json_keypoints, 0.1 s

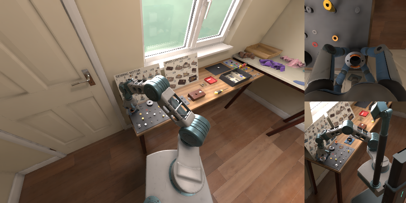R 525 332 773, -1 0 -100, 31 95 -1, 51, tips 0 -34 156, 34 0 157, 0 35 157, -35 0 157. Base. Head -1 50. Camera 17 162 1496, 64 -1 -77, -1 -100 0
{"arm": {"points": [525.8, 332.2, 892.6, 514.1, 298.1, 772.8, 535.8, 365.3, 772.4], "thumb": [0.0, -34.4, 156.3], "index": [34.4, 0.0, 156.8], "middle": [0.0, 35.2, 156.9], "ring": [-35.2, 0.0, 157.2]}, "base": [0.0, 0.0, 0.000], "head": [-0.011, 0.874]}

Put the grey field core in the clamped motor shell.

{"arm": {"points": [525.9, 332.3, 908.4, 516.5, 305.3, 788.6, 533.6, 358.3, 788.3], "thumb": [0.0, -21.2, 151.7], "index": [12.2, 0.0, 147.9], "middle": [0.0, 13.1, 148.3], "ring": [-12.8, 0.0, 148.3]}, "base": [0.2, 0.0, 0.000]}
